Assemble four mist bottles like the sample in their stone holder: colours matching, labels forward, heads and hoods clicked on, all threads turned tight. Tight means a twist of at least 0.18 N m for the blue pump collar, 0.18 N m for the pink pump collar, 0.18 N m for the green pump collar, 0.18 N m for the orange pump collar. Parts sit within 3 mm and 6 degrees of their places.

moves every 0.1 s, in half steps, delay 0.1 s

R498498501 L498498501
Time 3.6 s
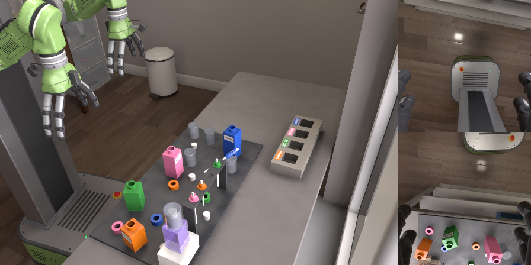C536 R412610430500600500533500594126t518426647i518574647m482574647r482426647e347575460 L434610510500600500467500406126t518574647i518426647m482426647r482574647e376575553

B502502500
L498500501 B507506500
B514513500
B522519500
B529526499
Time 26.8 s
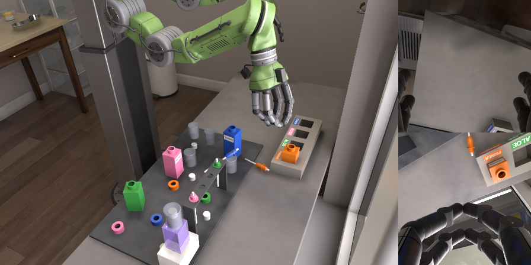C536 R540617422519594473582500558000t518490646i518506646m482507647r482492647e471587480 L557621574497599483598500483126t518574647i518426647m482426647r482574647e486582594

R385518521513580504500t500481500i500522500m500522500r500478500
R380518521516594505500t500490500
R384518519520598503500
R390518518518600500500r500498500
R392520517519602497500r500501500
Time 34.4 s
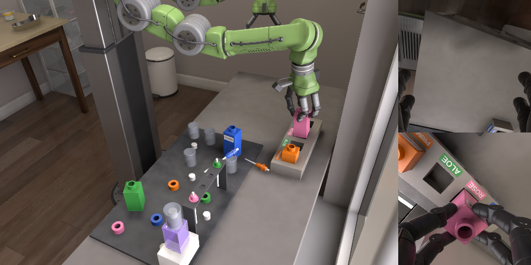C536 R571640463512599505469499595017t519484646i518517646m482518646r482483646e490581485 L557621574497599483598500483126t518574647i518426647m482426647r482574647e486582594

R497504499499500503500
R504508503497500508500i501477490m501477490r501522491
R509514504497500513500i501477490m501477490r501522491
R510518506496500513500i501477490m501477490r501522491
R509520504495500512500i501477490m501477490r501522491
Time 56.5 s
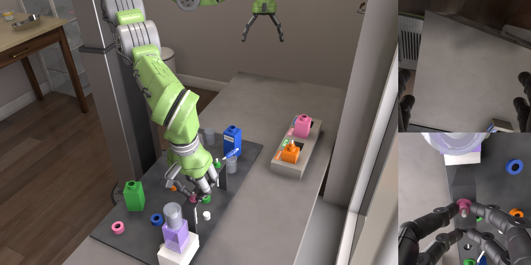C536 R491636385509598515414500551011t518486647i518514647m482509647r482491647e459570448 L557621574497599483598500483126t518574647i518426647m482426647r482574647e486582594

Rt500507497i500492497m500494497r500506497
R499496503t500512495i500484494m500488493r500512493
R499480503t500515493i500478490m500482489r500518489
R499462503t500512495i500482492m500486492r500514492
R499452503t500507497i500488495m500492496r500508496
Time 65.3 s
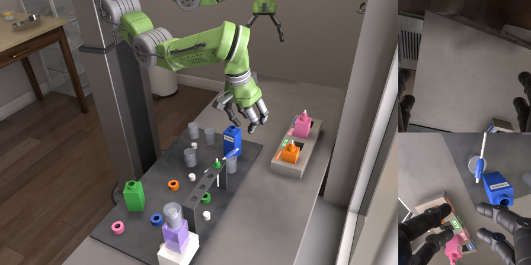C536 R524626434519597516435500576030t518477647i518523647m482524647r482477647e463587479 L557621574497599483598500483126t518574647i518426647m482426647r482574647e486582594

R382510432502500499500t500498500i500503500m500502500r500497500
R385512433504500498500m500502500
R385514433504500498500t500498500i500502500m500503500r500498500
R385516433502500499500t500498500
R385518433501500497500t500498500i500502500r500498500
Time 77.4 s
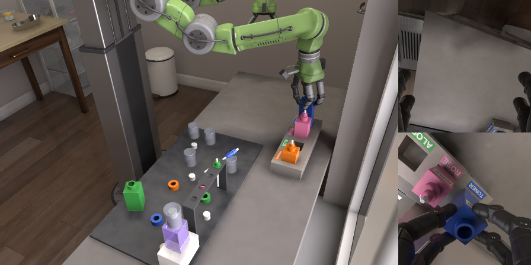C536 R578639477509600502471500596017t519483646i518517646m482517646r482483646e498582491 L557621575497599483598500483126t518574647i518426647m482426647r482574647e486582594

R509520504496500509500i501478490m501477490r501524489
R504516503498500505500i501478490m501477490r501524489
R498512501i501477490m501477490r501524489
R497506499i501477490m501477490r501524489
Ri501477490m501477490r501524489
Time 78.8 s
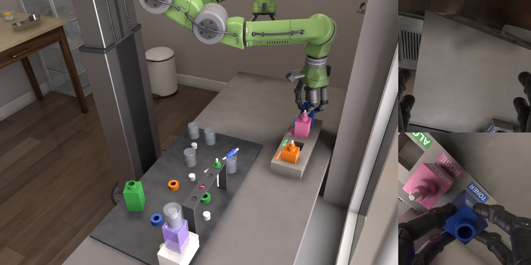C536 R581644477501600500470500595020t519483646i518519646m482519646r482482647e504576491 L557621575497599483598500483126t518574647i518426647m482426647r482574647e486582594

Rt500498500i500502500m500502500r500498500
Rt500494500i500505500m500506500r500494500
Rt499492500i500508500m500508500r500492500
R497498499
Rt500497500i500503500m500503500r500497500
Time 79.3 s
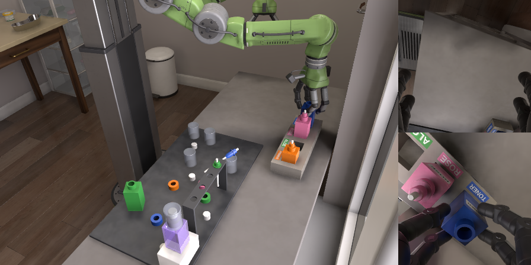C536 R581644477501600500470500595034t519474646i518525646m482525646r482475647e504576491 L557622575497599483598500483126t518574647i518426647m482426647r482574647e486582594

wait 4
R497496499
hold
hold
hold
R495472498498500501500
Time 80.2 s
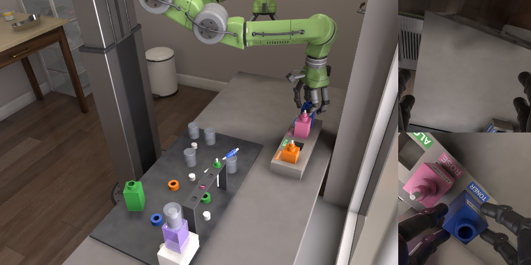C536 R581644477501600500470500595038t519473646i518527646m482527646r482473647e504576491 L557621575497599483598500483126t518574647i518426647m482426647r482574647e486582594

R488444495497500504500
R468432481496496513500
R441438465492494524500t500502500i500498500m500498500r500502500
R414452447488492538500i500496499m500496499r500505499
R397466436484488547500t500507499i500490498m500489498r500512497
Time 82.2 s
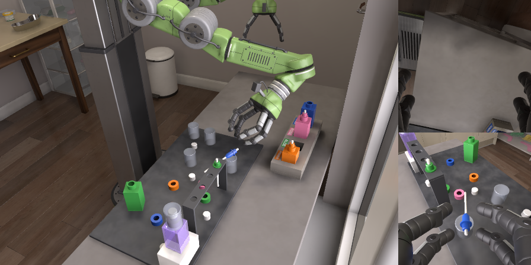C536 R521639439430558458449500586027t519478647i518522646m482522647r482479647e495577486 L557621575497599483598500483126t518574647i518426647m482426647r482574647e486582594

R478532493498500501500
R478534491t500504500i500498500m500497500r500503500
R482528491t500506500i500495500m500495500r500505500
R485520492t500506500m500495500r500505500
R492510497t500506500i500495500m500495500r500505500
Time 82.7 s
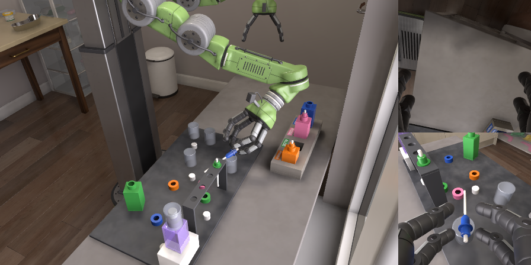C536 R517647437429557458449500586022t519482647i518520646m482520647r482481647e493582486 L557621574497599483598500483126t518574647i518426647m482426647r482574647e486582594

Rt500506500i500495500m500495500r500505500
R498498501t500506500i500495500m500495500r500505500
Rt500506500i500495500m500495500r500505500
Rt500506500i500495500m500497500r500503500
Rt500505499i500495500m500500499r500501499
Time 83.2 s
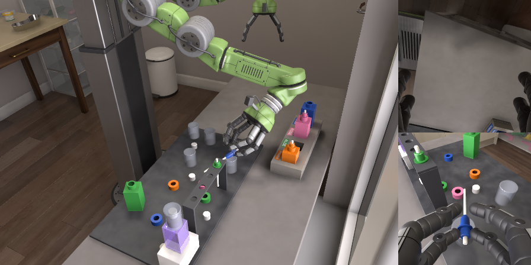C536 R516648437430557458449500586006t519491647i518513647m482514647r482487647e492582486 L557621575497599483598500483126t518574647i518426647m482426647r482574647e486582594

Ri500495500m500500499
Ri500495500
Rt499500500i500497500
Rt500504498i500494497m500493498r500507498
R499494503t500504498i500495497m500494498r500506498
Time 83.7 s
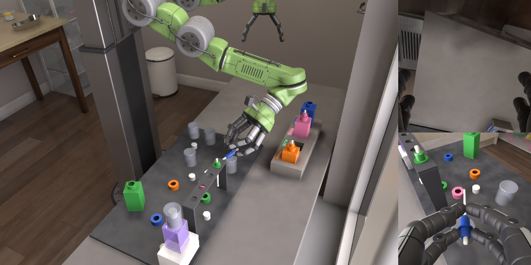C536 R516648436430557458449500586000t519494647i518508647m482515647r482487647e492583486 L557621574497599483598500483126t518574647i518426647m482426647r482574647e486582594

R508476507m500494498r500506498
R521456514501502497500i500496498
R541434526506506490500
R558420538513512477500
R572418548519520463500
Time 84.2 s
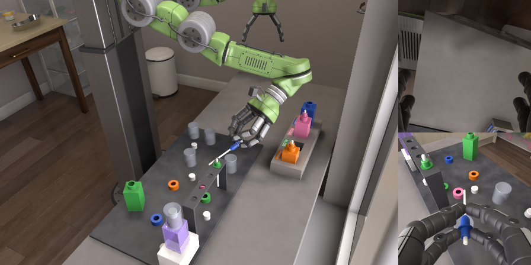C536 R521640439431560460450500587000t519495646i518508646m482514647r482488647e494578486 L557621574497599483598500483126t518574647i518426647m482426647r482574647e486582594

R580424555524526450500
R586428557524532438500
R585434560523534432500
R584438563522536428500
R587440563518536426500
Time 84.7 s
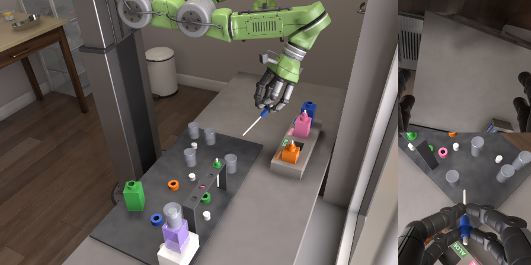C536 R543622454460591486471502596000t519495646i518508646m482514647r482488647e494568486 L557622575497599483598500483126t518574647i518426647m482426647r482574647e486582594

R588444565513534426500t500503499i500496498
R587450568509532430500
R580460564504526442500
R572474557501522454500
R553496542501516468500
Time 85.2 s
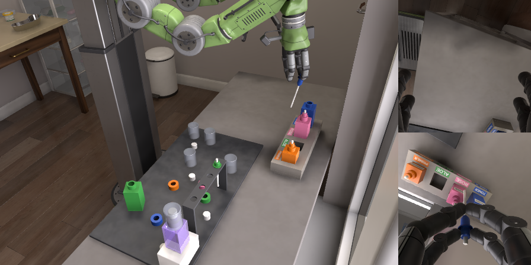C536 R567609471518598499500502600000t519495646i518508646m482514647r482488647e490584490 L557621574497599483598500483126t518574647i518426647m482426647r482574647e486582594

R535514529502510477500
R516514514i500496498
Re481482507
Re483476502
Re483476502
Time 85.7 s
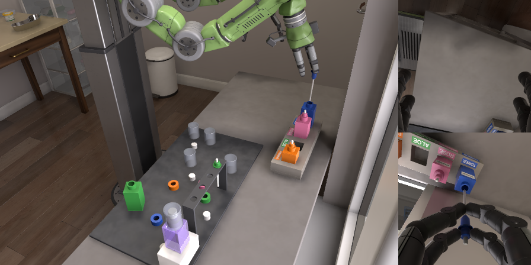C536 R576610478533594497508500600000t519495646i518508646m482514647r482488646e489589493 L557621575497599483598500483126t518574647i518426647m482426647r482574647e486582594

R498500501t500502498
Rt500502499
hold
Ri500497499
R497500499
R496510500501500497500
R496522500
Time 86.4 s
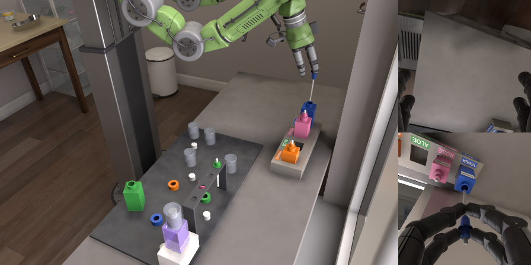C536 R576611478534594497508500600000t519495646i518508646m482514647r482488646e488589493 L557621575497599483598500483126t518574647i518426647m482426647r482574647e486582594

R496542500
R496558500
R496566500
R497566499
R497566499
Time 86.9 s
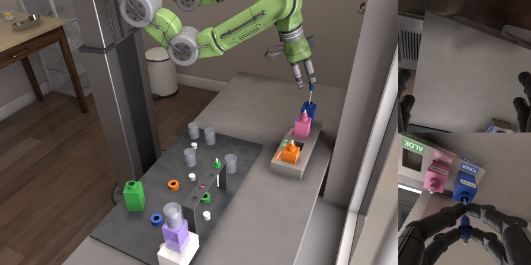C536 R575622478534594498508500600000t519495646i518508646m482514647r482488646e484593494 L557621575497599483598500483126t518574647i518426647m482426647r482574647e486582594

R497562499
R498546501
R498528501
R498516501
R496514500
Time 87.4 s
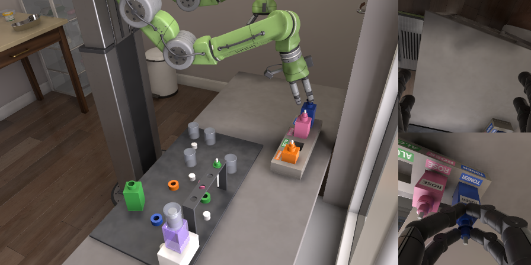C536 R576636478535594498508500600000t519495646i518508646m482514647r482488646e481596494 L557621575497599483598500483126t518574647i518426647m482426647r482574647e486582594

hold
hold
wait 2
Rt500501499i500498499m500495498r500504498
Rt500494500i500503500m500499499r500500499
R498500501500498500500t500487500i500509500m500504500r500495500
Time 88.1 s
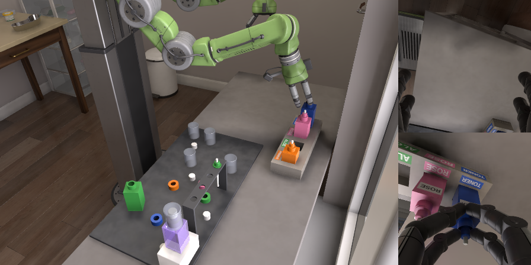C536 R575638478535594498508500600000t519495646i518509646m482514646r482487646e480596495 L557621575497599483598500483126t518574647i518426647m482426647r482574647e486582594

Rt500486500i500511500m500505500r500494500
R497498499m500505500r500494500
Rt500497500i500504500r500497500
Rm500501500
hold
R497496499
R493476495
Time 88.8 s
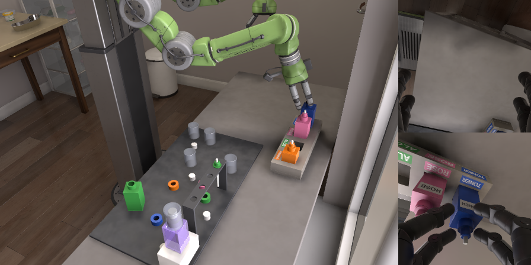C536 R575638477535594498507500600022t519481646i518519646m482519646r482481646e480596494 L557621575497599483598500483126t518574647i518426647m482426647r482574647e486582594

R483454489t500499500i500501500m500501500r500499500
R460444471
R438448453499500503500m500502500
R421458437500498504500m500501500r500499500
R415466431t500498500i500502500m500502500r500498500
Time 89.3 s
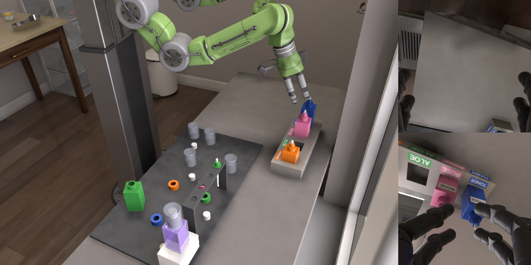C536 R568628472535594497507500600023t519480646i518520646m482520646r482480646e477597493 L557622575497599483598500483126t518574647i518426647m482426647r482574647e486582594

R412474429500498504500m500501500
R409480428501500506500t500498500i500502500m500502500r500498500
R409486428501498506500
R409490428501498506500t500498500i500502500m500502500r500498500
R408494426499498507500
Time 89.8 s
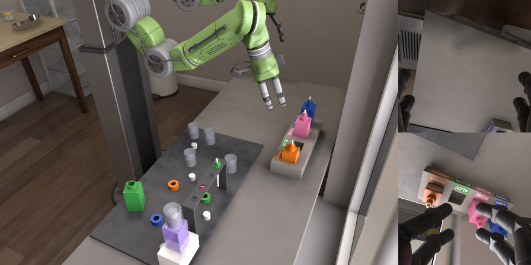C536 R546622454532595499505499600028t519478646i518522646m482522646r482478646e466599488 L557621574497599483598500483126t518574647i518426647m482426647r482574647e486582594

R406500427t500498500i500503500m500502500r500497500
R406506427499498507500m500502500r500498500
R407508429499498507500t500497500i500503500m500503500r500497500
R409512428499498507500
R409516428499498507500t500497500i500502500m500503500r500498500
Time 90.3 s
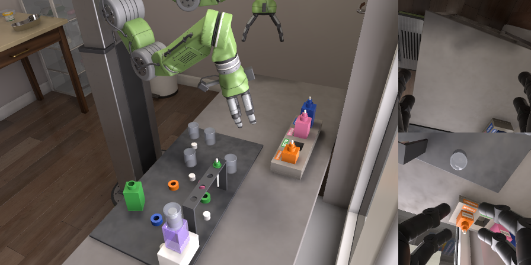C536 R522622435528596499503500600034t519475646i518525646m482525647r482475646e458599484 L557621574497599483598500483126t518574647i518426647m482426647r482574647e486582594

R410520429
R410524429498498505500i500502500r500498500
R411528431499498507500r500499500
R412532430499498507500
R413538432
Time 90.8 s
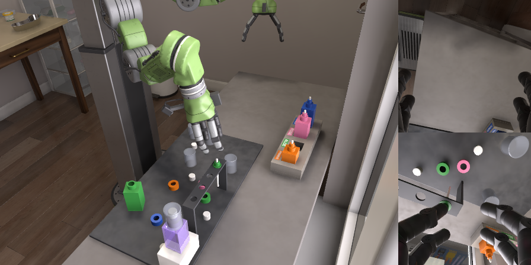C536 R499628416524597500501500600039t519472646i518528646m482528647r482472646e452598478 L557621574497599483598500483126t518574647i518426647m482426647r482574647e486582594

R414542434498498505500
R418548437
R421552437498500505500
R424560440498500505500
R430564444
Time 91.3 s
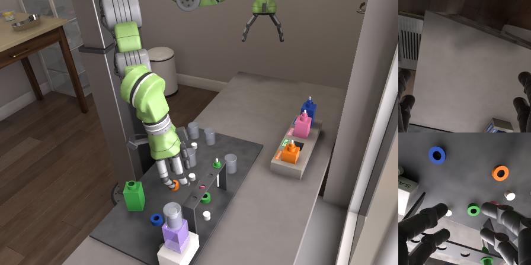C536 R478640399520598501500499600040t519472646i518528646m482528647r482472646e447597471 L557621574497599483598500483126t518574647i518426647m482426647r482574647e486582594

R447564458497498504500
R465556471
R482534487
R495512498
hold
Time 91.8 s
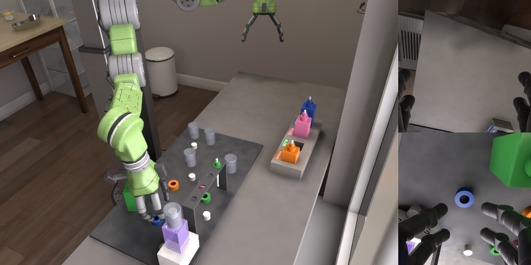C536 R466654388518598501499499600040t519472646i518528646m482528647r482472646e444597464 L557621574497599483598500483126t518574647i518426647m482426647r482574647e486582594

hold
hold
hold
R501498502
hold
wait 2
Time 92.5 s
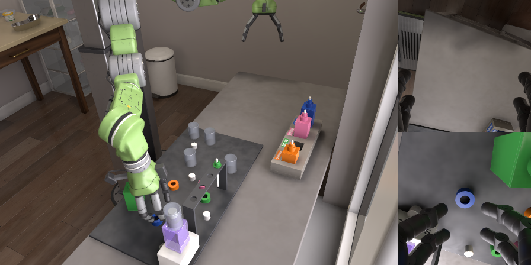C536 R466655388518598500499500600040t519472646i518528646m482528647r482472646e444597465 L557621574497599483598500483126t518574647i518426647m482426647r482574647e486582594

R502518504500502500500
R504536503500504500500t500502500i500498500m500497500r500503500
R504540503500504500500t500507500i500492500m500492500r500508500
R504530503t500511500i500489500m500488500r500512500
R502518504t500505500i500495500m500496500r500504500
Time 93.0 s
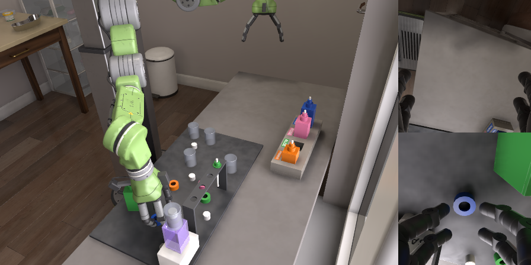C536 R467661389517598500501499600031t519477646i518524646m482523647r482477647e445597465 L557621574497599483598500483126t518574647i518426647m482426647r482574647e486582594

Rt500504499i500494498m500493498r500507498
Rt500507497i500487495m500488495r500512495
Rt500512495i500480492m500482492r500518492
Ri500482493m500486494r500514494
Rt500513496i500481494m500491497
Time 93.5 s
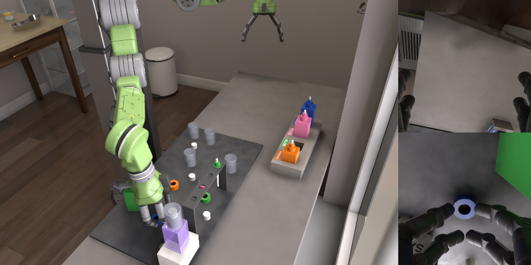C536 R467663389517598500501500600022t519481645i518520645m482507641r482494641e445598465 L557621574497599483598500483126t518574647i518426647m482426647r482574647e486582594

Rr500506499
Rm500494498
R499496503r500506498
R503476505
R508448512
R529422526
R551412543500502500500
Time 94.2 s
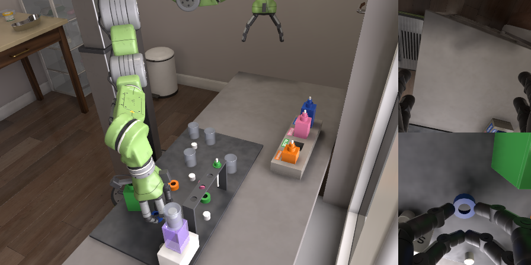C536 R468658389518598500501500600022t519481646i518519646m482506642r482494642e445598466 L557621574497599483598500483126t518574647i518426647m482426647r482574647e486582594

R572410557
R583414565
R589422569
R592428570502502499500
R597434571
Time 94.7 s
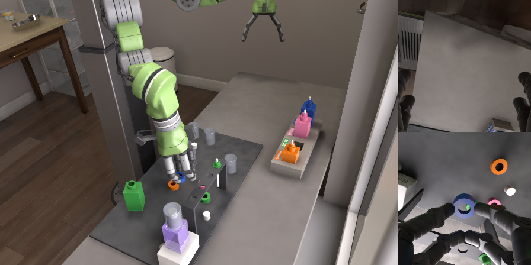C536 R486636403517599498502501600022t519481646i518519646m482506642r482494642e450598473 L557621574497599483598500483126t518574647i518426647m482426647r482574647e486582594

R601440574
R603448578
R604454579502502499500
R606460580
R606466580502502499500
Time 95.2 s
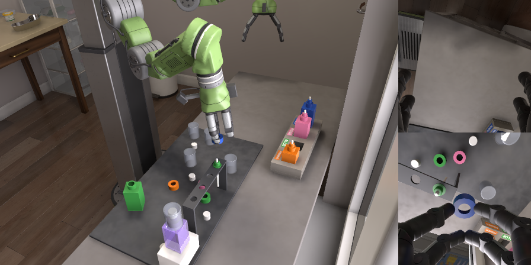C536 R512622422517599498504501600022t519481646i518519646m482506642r482494642e459595478 L557621574497599483598500483126t518574647i518426647m482426647r482574647e486582594

R607472582502502499500
R607478582
R609484581501502497500
R609490581
R607498582
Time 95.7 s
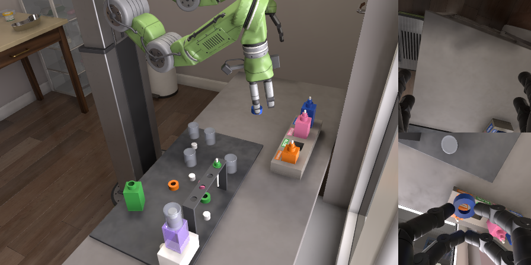C536 R540616443517599499506500600022t519481646i518519646m482506642r482494642e473591481 L557621574497599483598500483126t518574647i518426647m482426647r482574647e486582594

R607504582
R607510582499502498500
R606518580
R602528576501502497500
R595536570
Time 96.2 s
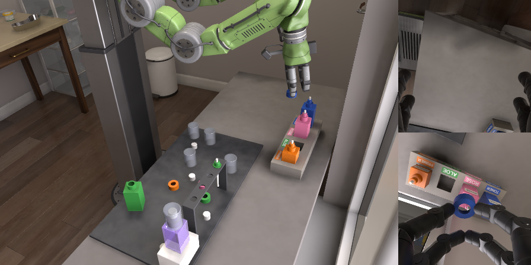C536 R568618464516599498507501600022t519481646i518519646m482506642r482494642e490586487 L557621574497599483598500483126t518574647i518426647m482426647r482574647e486582594

R573542555
R548542536
R523528518
hold
hold
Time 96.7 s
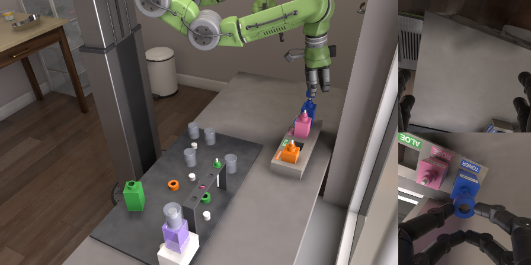C536 R585628477516599498508500600022t519481646i518519646m482506642r482494642e500580492 L557622575497599483598500483126t518574647i518426647m482426647r482574647e486582594

hold
R496500497
hold
hold
hold
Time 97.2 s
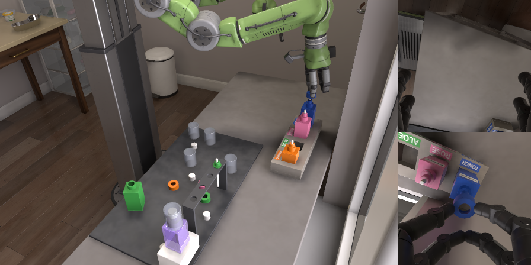C536 R585628477517598499508500600022t519481646i518519646m482506642r482494642e500581492 L557622575497599483598500483126t518574647i518426647m482426647r482574647e486582594

hold
R496498497
hold
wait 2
R496506502499500498500
R495512503500500496500
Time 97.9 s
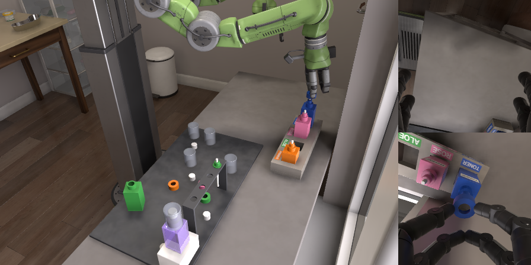C536 R585628476517598499508500600022t519481646i518519646m482506642r482494642e499581492 L557622575497599483598500483126t518574647i518426647m482426647r482574647e486582594

R495516503
R496516502
R498516501
R497512499
R497508499
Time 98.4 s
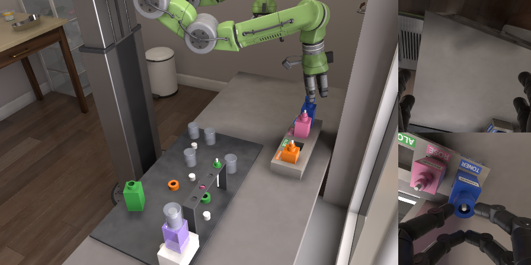C536 R585633477519598499508500600022t519481646i518519646m482506642r482494642e498583492 L557621575497599483598500483126t518574647i518426647m482426647r482574647e486582594

R498506501
R498506501
R497504499
hold
hold
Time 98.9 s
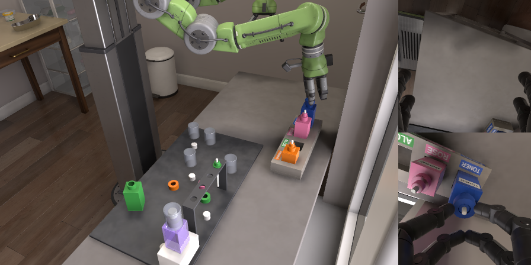C536 R585635477519598499508500600022t519481646i518519646m482506642r482494642e497584492 L557621575497599483598500483126t518574647i518426647m482426647r482574647e486582594

hold
Rt500507498i500490497m500497499r500503499
Rt500501500i500499500m500499500r500501500
Rt500499500i500501500m500501500r500499500
Rt500498500i500501500m500502500r500498500
Rt500498500i500502500m500502500r500498500
R496500502500492500500t500497500i500502500m500503500r500497500
R496502505499458503500t500495500i500506500m500511502r500488502
R493502508499422507500t500496500i500505500m500513503r500486503
R491502509498402510500t500499500i500502500m500512503r500488503
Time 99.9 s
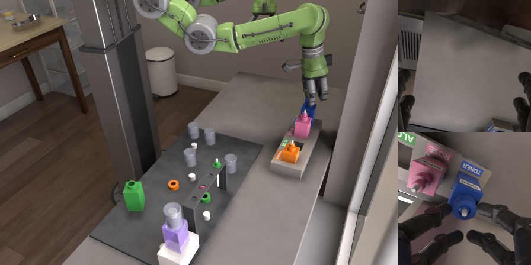C536 R584635477518598500496500600031t519476647i518524647m482511643r482489643e497583492 L557622575497599483598500483126t518574647i518426647m482426647r482574647e486582594

R490502507496398509500m500508502r500492502
R488502504495396507500m500505501
R487500502494396505500t500503500i500497500m500499501r500501501
R488500499492396506500t500505500i500495500m500496501r500504501
R489502497491396505500t500505500i500495500
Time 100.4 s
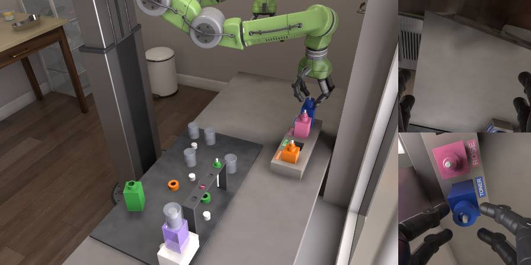C536 R582636479506599508419500559034t519476647i518525647m482524646r482476646e502578490 L557622575497599483598500483126t518574647i518426647m482426647r482574647e486582594

R493502495490396503500t500501500i500498500m500499500r500501500
R495502496491396500500t500504499i500494498m500493498r500507498
R495500496492396497500t500501500i500498500m500499500r500502500
R495500496492396497500t500504499i500495499m500494498r500506498
R496498497495396498500t500499501i500500501m500502501r500498501
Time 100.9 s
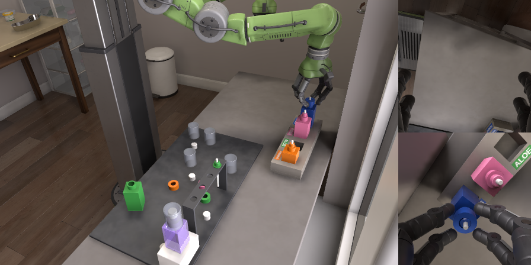C536 R581637478500600502404500471021t519482646i518519646m482517646r482483646e505575491 L557622575497599483598500483126t518574647i518426647m482426647r482574647e486582594

R497498499498396501500t500502500i500499500m500498500r500502500
R497500499500396500500t500504501i500497501m500497501r500503501
R497498499502402499500t500505500i500496500
R497498499500438500500t500505500i500496500m500495500r500505500
R497498499500476500500t500505500i500495500m500495500r500505500
